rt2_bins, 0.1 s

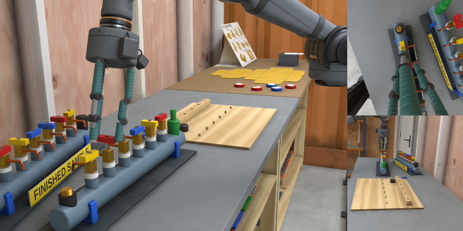R 611 396 158, 1 32 -95, 87 47 17, 46. Base. Camera 176 1028 397, 39 -88 -27, -92 -40 -2

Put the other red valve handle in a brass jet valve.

0 128 128 126 128 128 128 181 128 128 128
